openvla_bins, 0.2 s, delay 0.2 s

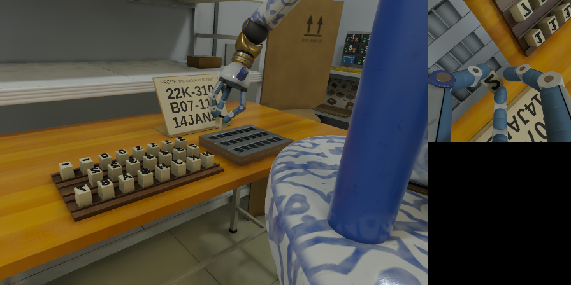R 16 -78 793, -39 92 11, -85 -40 34, 24, tips 0 -23 146, 13 7 143, -19 12 146. Base. Camera 315, 5 -93 -37

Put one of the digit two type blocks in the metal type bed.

154 121 152 128 128 128 16 128 128 128 128 128 128 128 128 128 128 128 128
